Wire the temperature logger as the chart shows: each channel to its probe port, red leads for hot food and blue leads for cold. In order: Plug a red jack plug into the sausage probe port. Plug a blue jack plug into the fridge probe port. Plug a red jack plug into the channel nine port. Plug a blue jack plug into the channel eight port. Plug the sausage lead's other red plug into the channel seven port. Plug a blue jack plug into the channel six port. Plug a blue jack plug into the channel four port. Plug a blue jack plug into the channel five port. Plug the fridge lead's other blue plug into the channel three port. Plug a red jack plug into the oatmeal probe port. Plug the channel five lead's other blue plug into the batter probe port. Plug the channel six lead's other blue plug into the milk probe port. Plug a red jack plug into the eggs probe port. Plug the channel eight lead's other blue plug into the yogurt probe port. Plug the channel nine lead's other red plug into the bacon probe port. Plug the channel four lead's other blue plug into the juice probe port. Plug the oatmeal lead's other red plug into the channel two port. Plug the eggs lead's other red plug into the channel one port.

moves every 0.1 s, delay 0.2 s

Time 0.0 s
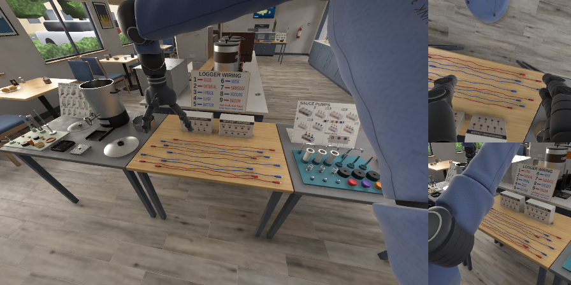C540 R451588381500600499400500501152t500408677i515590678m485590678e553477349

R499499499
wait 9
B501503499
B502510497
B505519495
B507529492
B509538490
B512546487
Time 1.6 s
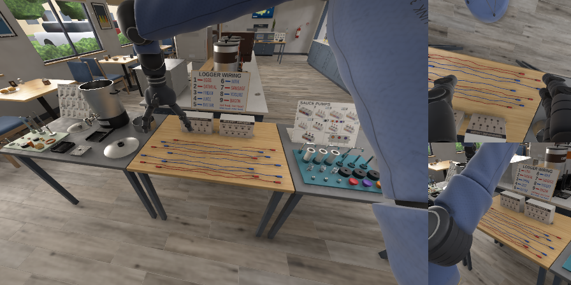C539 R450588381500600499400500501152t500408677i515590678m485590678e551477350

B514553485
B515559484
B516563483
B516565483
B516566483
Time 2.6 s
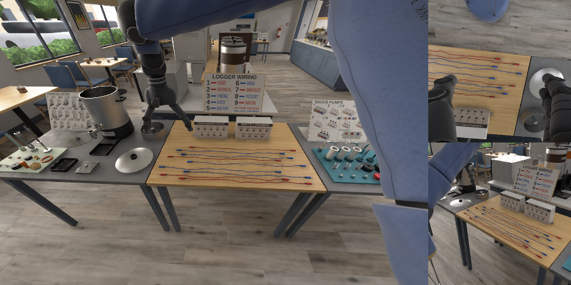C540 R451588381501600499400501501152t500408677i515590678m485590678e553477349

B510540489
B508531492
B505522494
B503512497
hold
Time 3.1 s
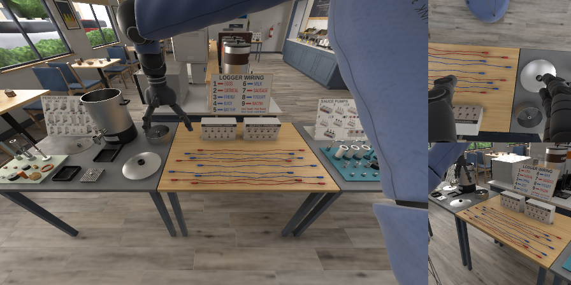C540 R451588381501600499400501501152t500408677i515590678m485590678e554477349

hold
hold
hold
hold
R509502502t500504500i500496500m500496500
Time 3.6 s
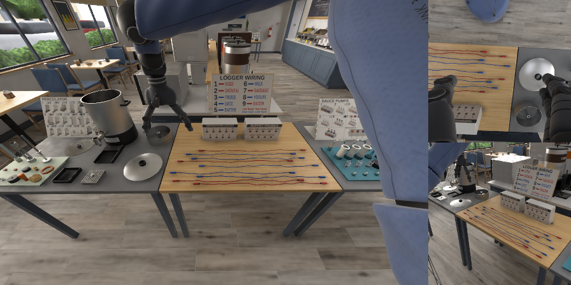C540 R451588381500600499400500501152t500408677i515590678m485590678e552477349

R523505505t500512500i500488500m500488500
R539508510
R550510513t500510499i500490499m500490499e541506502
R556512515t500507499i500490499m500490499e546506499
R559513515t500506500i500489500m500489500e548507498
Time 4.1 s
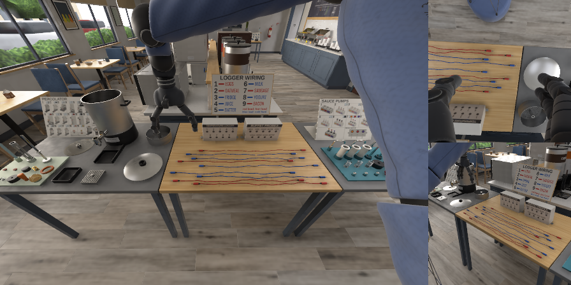C540 R461591384501600499400501501138t500419677i515580679m485580679e562479350

R560513515t500506500i500488500m500488500e549509497
R561513516t500507500i500487500m500487500e548509495
R561514516t500507500i500488500m500488500e545510493
R561513516t500508500i500488500m500488500e544511492
R560513516501500499500t500508500i500488500m500488500e543511491
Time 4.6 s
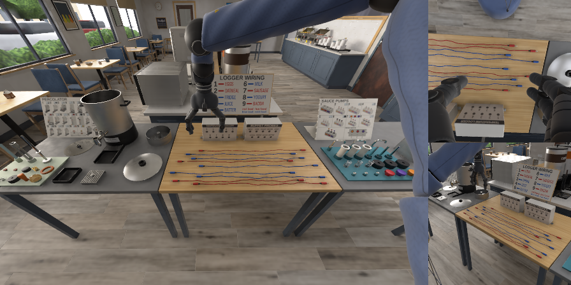C540 R493599392500600499400500501111t500429677i515563678m485563678e588482348

R561513516t500509500i500488496m500488496e541511490
R561513516t500510500i500488490m500488490e539512489
R560514516t500510500i500487483m500487483e537513489
R560515516t500509500i500489486m500489486e535514489
R560516516t500511493i500489492m500489492e533515489
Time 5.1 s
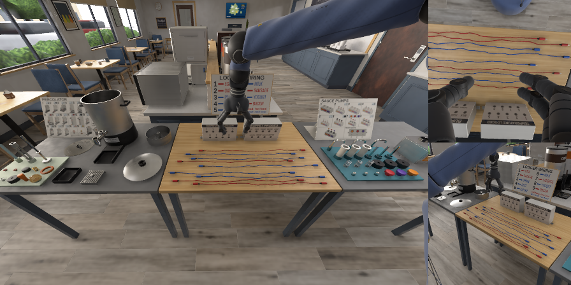C540 R526606401500600500400500500078t500442677i515543674m485543674e612488342

R560518515t500512489i500491498m500491498e531516489
R559519515t500512485i500495500m500495500e528516490
R558522515t500512488i500497500m500497500e526517491
R557525515t500510493e526523493
R553531514t500507497e529538497
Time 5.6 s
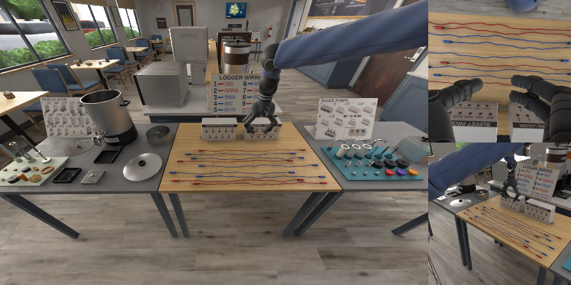C540 R559616410499600499400499500044t500460666i515527660m485527660e630495335

R547537512t500501501e525539499
R532544508t500497502i500496498m500496498e513532504
R514546503t500503500i500499500m500499500
R502542500e506536509
R498533499e507536507
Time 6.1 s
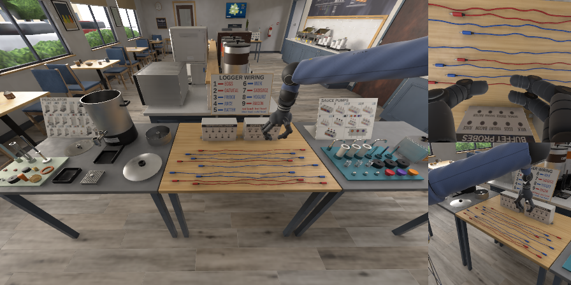C540 R585636418499600499400499501034t500469660i515525660m485525660e641511333

R499524498i500501500m500501500e503523505
R499516498i500501500m500501500
R498507499
R498501499501500500500
hold
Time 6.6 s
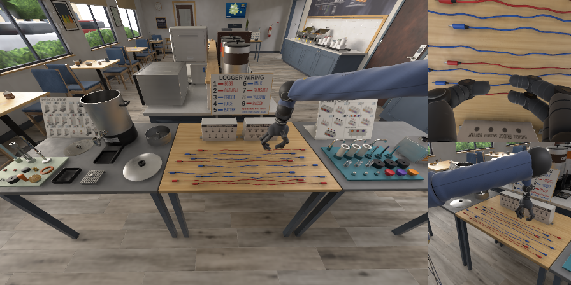C540 R586653418500600499400500500030t500473659i515525660m485525660e643523336

hold
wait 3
R498497498
hold
hold
hold
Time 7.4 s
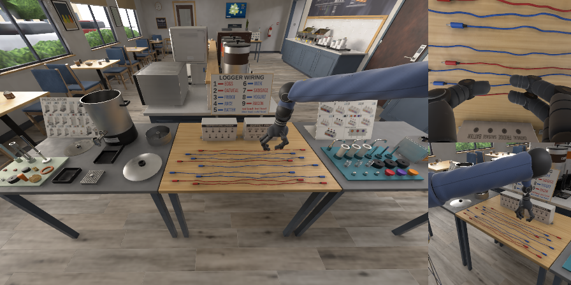C540 R586653418500600500400500500030t500473659i515526660m485526660e644524336

R509500503500503500500
R520501506500507500500
R530503509500516500500
R536504512501525499500
R539504513501531499500e508512496
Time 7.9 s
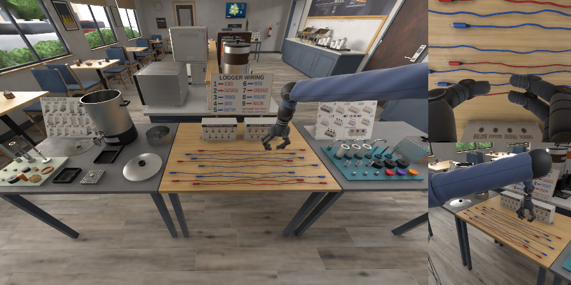C540 R590654419500600500400500505030t500473659i515526660m485526660e645525335

R539503513501534499500e507513497
R538502513501534499500e506514498
R539502512501533499500e504515500
R540501512501533499500e503513500
R539500513501534499500e502512500
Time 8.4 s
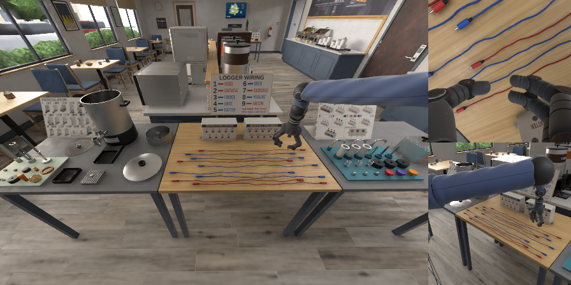C540 R611657426501600500419501558030t500473659i515526660m485526660e650531332

R539499513501534499500
R539500513501533499500
R538504513501532498500
R536510512501529498500
R527518509501519499500
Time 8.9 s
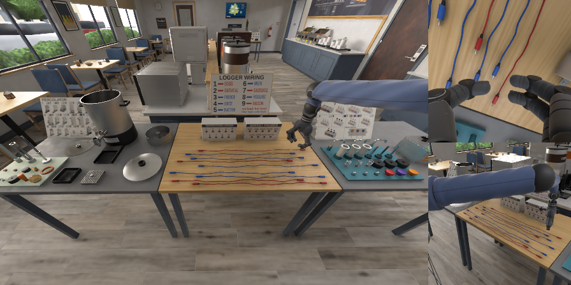C540 R633658434502600500469501595030t500473659i515526660m485526660e651537332

R519522505501509499500e493516508
R511519503501503499500
R506513501
R502505500
R500500499
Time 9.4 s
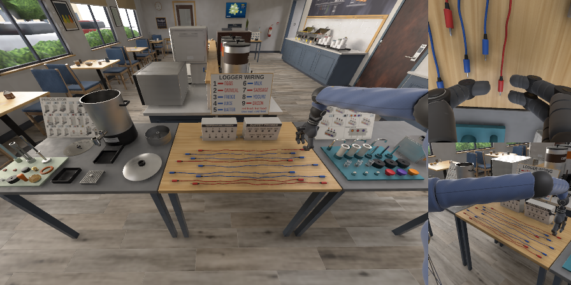C540 R647667438503600499501501600030t500473659i515526660m485526660e648544335

R499498499
hold
R499499499t500504500i500496500m500496500
R499504500t500502499i500498500m500498500
R500508500t500506497i500495498m500495498
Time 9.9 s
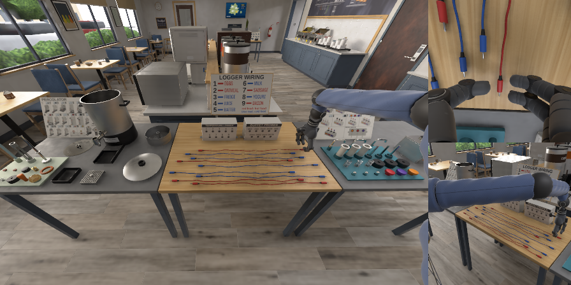C540 R648669439503600500500500600030t500473659i515526660m485526660e648546336

R500510500t500500499i500499500m500499500
R500509500t500504498i500496498m500496498
R500506500t500500502i500500501m500500501
R500503500t500501500i500498500m500498500
R499500499501499500500t500498501i500501501m500501501
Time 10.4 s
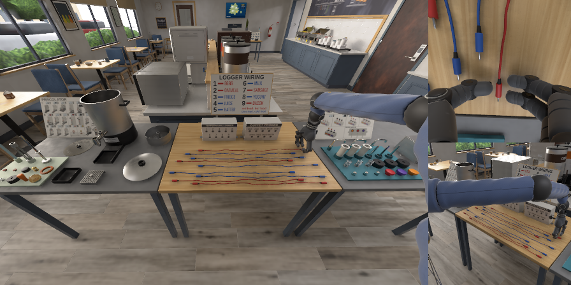C540 R648674440503600499500501600020t500478657i515521659m485521659e647549337

Rt500499501
hold
hold
R499499499
R499501499
R499502499
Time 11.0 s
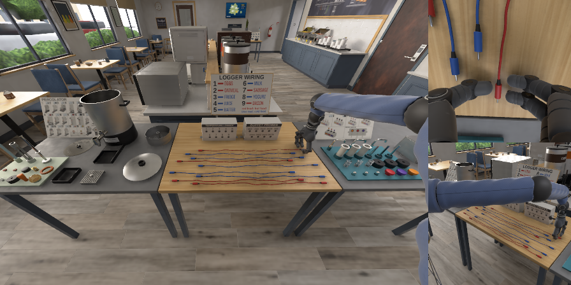C540 R648675440503600500500500600022t500477659i515521660m485521660e648549337

R499502499
R499501498
R499501498
R500501499
R499498499
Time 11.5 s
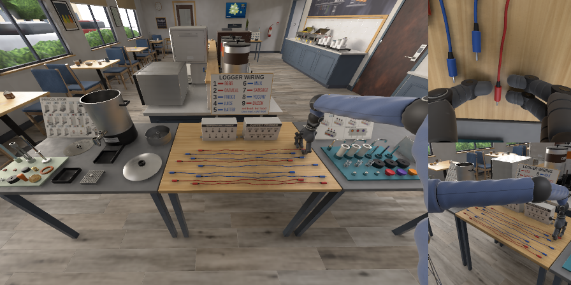C540 R648677440503600500499500600022t500477659i515521660m485521660e647550337

hold
hold
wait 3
R499497499500501499500
R499495499t500504500i500496500m500496500
Rt500505500
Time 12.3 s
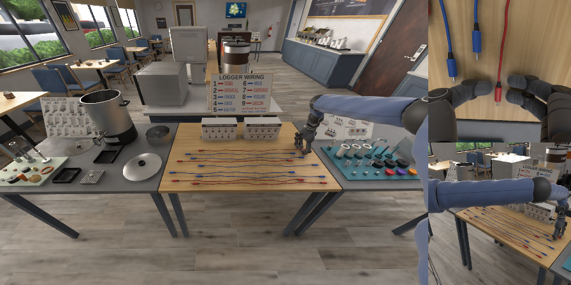C540 R648677440503600500500500600022t500477659i515521660m485521660e647551337

R500497499t500505500i500496500m500496500
Rt500504500i500496500m500496500
Rt500503500i500496500m500496500
Rt500503500i500496501m500496501
Rt500503500i500496501m500496501
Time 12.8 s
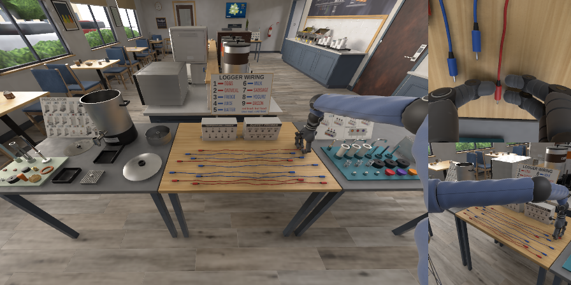C540 R648676440504600500500500600012t500483659i515517660m485517660e647550337

Rt500504500i500495500m500495500
Rt500499500i500495500m500500499
Ri500494499
Rt500503498i500498498m500497498
Ri500499498m500496499
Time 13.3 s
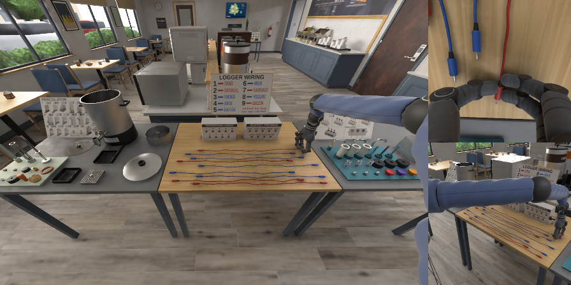C540 R648676440504600500500500600004t500486659i515511661m485513661e647550337

hold
Rt500504498
Ri500498499
Rt500505497i500497498m500495498
hold
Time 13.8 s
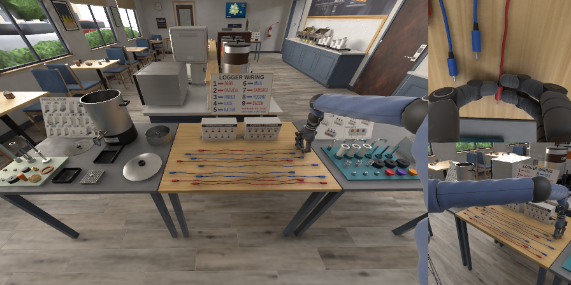C540 R648676440504600500500500600003t500486659i515510660m485513660e647550337

Ri500496498
Rt500506497m500494498
Rm500494497
R499498498t500507496i500495497m500493497
hold
Rt500508496i500494497m500492497
Rt500508495m500492496
Rt500509495m500491496
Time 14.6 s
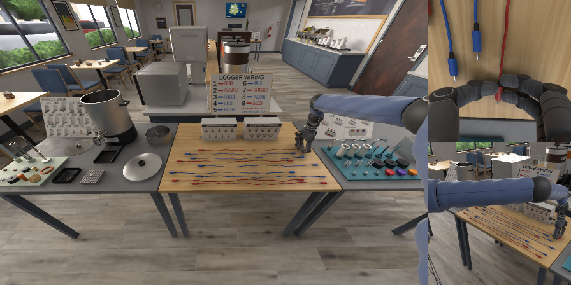C540 R648676440504600500500500600003t500486659i515510660m485513660e647550337

R499493499t500510494i500493496
R499484499
R496471498500496500500t500511494i500492496m500490495
R490461497500488500500i500492495
R479461495500478500500t500512493i500491495m500489494
R468473493500470499500m500488494e498479499
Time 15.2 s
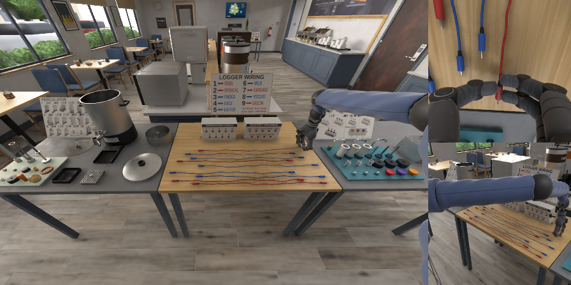C540 R647668439504600500496500600002t500486659i515510660m485513661e648547336

R460485492499466499500e495482501
R457492492499465499500t500513492i500490494e493487504
R457496493499465500500e492492506
R456497496500465500500t500514491m500487493e490493508
R455499499500465500500e486494511
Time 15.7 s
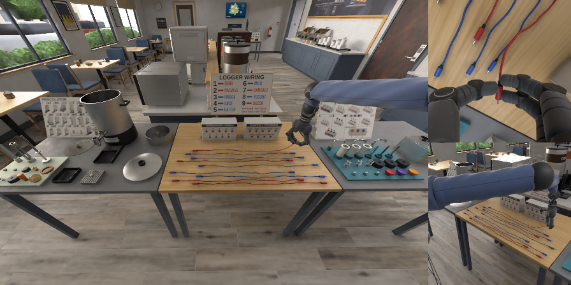C540 R629658436504600503441500581002t500486659i515509660m485513661e650535333

R455499502500465500500t500515490i500489493m500486492e485501513
R456499505500465500500e484507515
R457501508500465500500e481506517
R458505514500470500500t500516489i500488492m500485492
R459511520500479500500
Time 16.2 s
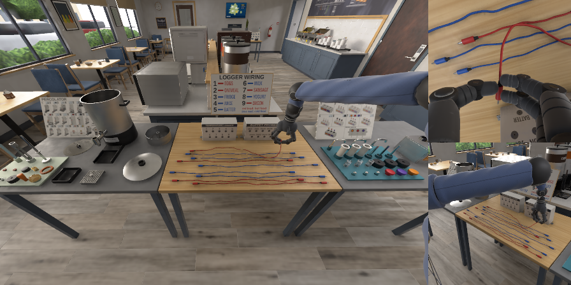C540 R606658438502600505404500526002t500486659i515509660m485513661e643532338

R469516524500488500500
R485518524501495500500
R496516519
R500511513
R500505507
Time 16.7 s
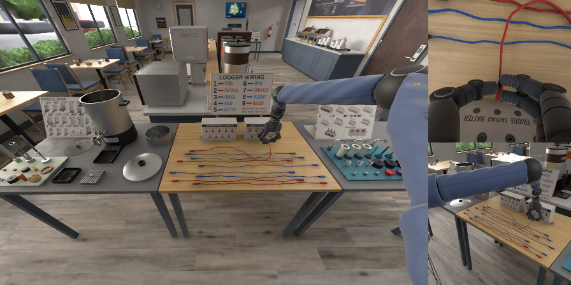C540 R591667449500600505400500498002t500486659i515509660m485512661e629537350

R500500503t500517489i500487492m500484492
hold
hold
hold
hold
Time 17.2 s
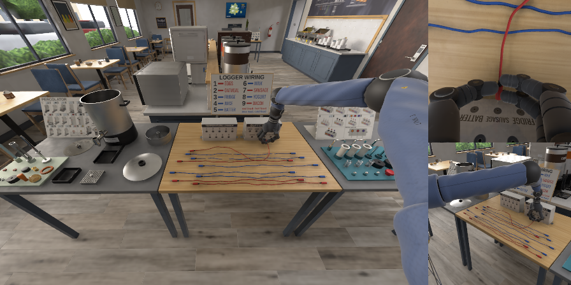C540 R591670453500600506400500499002t500486659i515509660m485512661e625540352

R499498500
R499498502
R499497504501499500500
R499497504
R499497504
R499498504501500500500
R499498504
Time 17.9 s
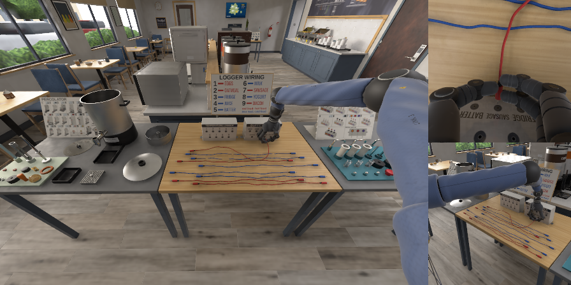C540 R591669454500600506400500498002t500486659i515509660m485512661e624540353

R499498503
R499498503
R499498503e491502505
R500498503
R500499502
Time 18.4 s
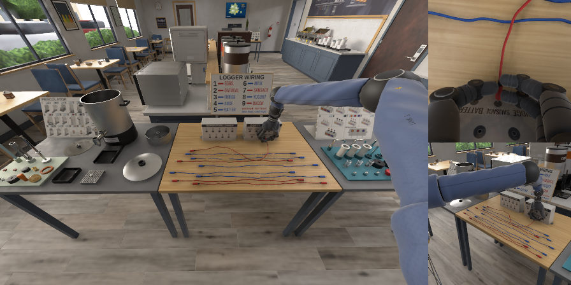C540 R591669457500600507400500498002t500486659i515509661m485512661e623541354

hold
hold
hold
R500498503
R500498505
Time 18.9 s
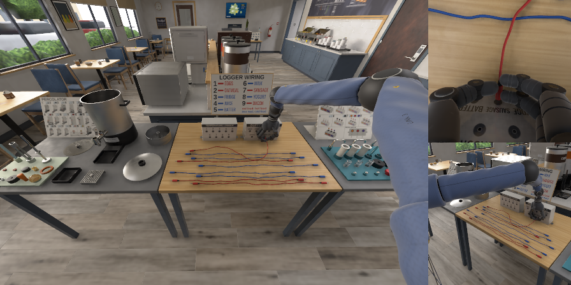C540 R591669458500600507400500498002t500486659i515509661m485512661e622540355

R500499505
R500498506
R500498507
R499498508
R500499503
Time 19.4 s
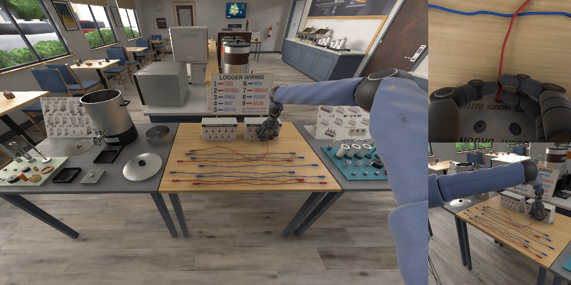C540 R591669460500600507400500497002t500487659i515509661m485513661e620541356

R500499500
R500499498
R500499497
R500498499
R499498502
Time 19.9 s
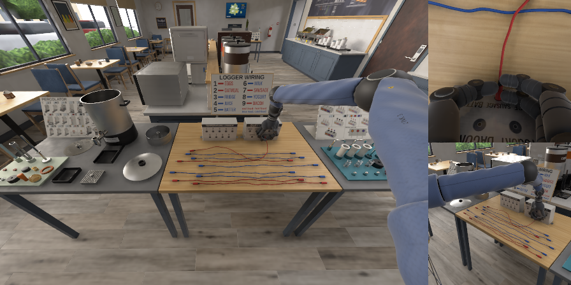C540 R591669460500600507400500498002t500486659i515509661m485513661e620541356

hold
R499499501
R500499500
hold
hold
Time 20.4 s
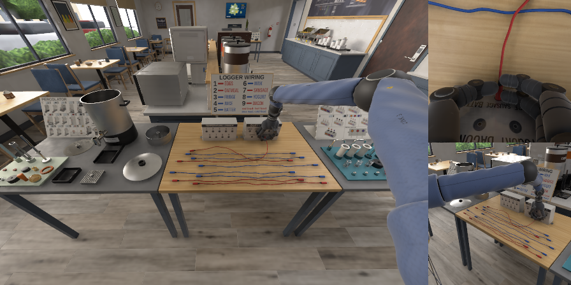C540 R591669460500600507400500498002t500487659i515509661m485513661e619541356

R499498499
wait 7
Rt500518488i500486491
Rt500515490i500489493m500486492
Rt500505495i500499496m500495495
Rt500496498i500508498m500504498
Rt500493499i500510499m500506499
Rt500492501i500510501m500507500
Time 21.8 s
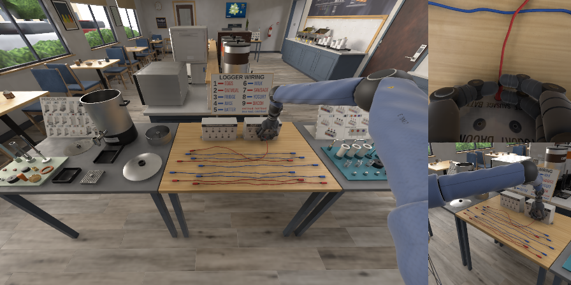C540 R591669460500600507400500498002t500486659i515509661m485513661e620541356

Rt500495501i500505501m500504501
R499498498t500499500
Rt500499500m500501500
R499491496t500498500i500502500m500502500
R500482492
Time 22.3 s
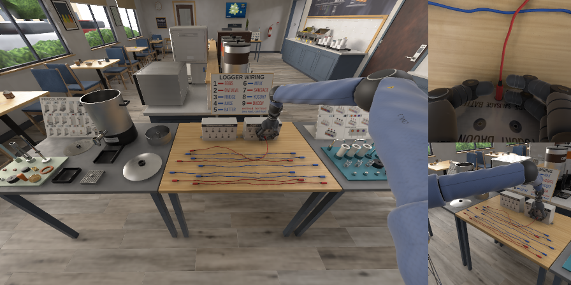C540 R591669460500600507400500498018t500479658i515520660m485519660e620541355

R502476482500506500500
R506475470500515500500t500499500i500501500m500501500
R512480467499525500500t500495500i500504500m500505500
R517488471499531501500i500504500e523500485
R521496475498535502500t500497500
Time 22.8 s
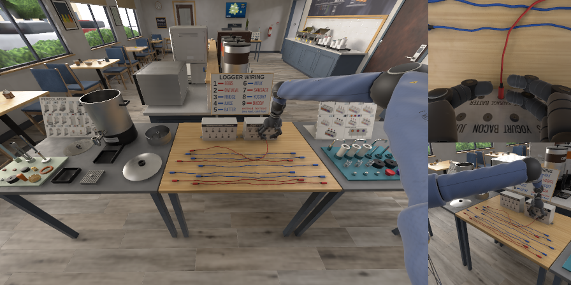C540 R592660453501600508400500508022t500477658i515521660m485521660e628535350

R524498476498536501500
R525499477499535501500
R526498480499535501500e518508487
R528497483499535501500
R529496488499535501500
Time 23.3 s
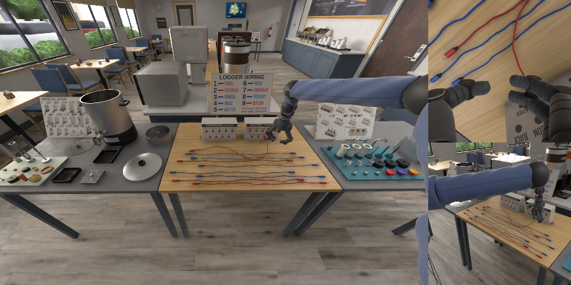C540 R604657439503600505425499566030t500473658i515525660m485526660e643537340

R530501491499535501500
R530507494499534501500e505510497
R526515495499528500500e501503499
R519521494500519500500e501507500
R512521493500510500500
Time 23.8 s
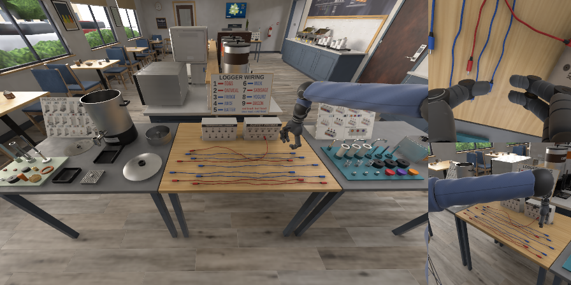C540 R620659433503600501481500598030t500473658i515525660m485526660e650541334

R509517494
R504509496
hold
hold
hold
